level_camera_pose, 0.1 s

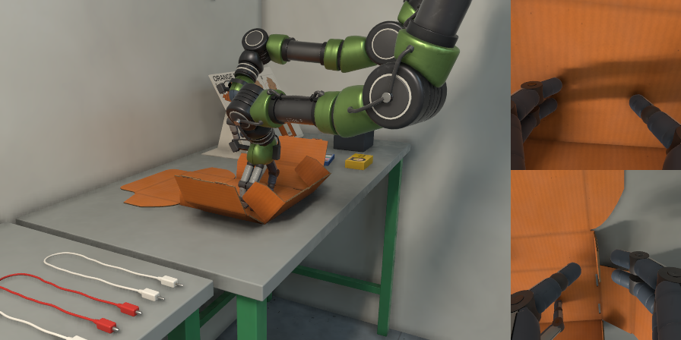R -38 256 1242, -4 100 3, 51 -1 86, 31, tips 0 -24 146, 12 23 147, -12 24 146. L 8 368 1044, -6 100 3, 52 1 85, 73, tips 0 44 145, 12 -43 146, -12 -48 145. Base. Camera 387, 0 28 96, 100 1 0
R490564560496600503551499586031t500500500i500500500m500500500 L502592511494600503552501585073t500500500i500500500m500500500 B500500500

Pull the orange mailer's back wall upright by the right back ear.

R490569561495600502552500585031 L503595510493600502553502585070t500500501m500506501
